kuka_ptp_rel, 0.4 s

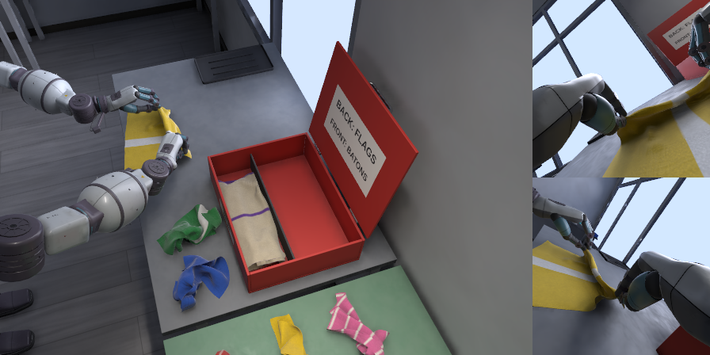R joints 113 33 -111 77 18 11 68, 906 -1 54, 30 44 -85, 48 70 53, 0, tips 16 57 150, 29 64 154, 6 66 153. L joints 66 50 -58 103 -37 -46 96, 865 248 64, 79 1 -62, -62 0 -79, 0, tips 21 -52 152, 28 -70 154, 6 -65 153. Torso joints 406. Base. Camera 848 -1112 1254, 20 59 -78, 95 -32 0

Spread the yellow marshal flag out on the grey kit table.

R: PTP_REL {A1 -2.12, A2 0.52, A3 2.03, A4 0.14, A5 -0.26, A6 -0.14, A7 -1.41}
L: PTP_REL {A1 -0.99, A2 0.30, A3 -0.78, A4 0.11, A5 -2.04, A6 -0.51, A7 1.90}
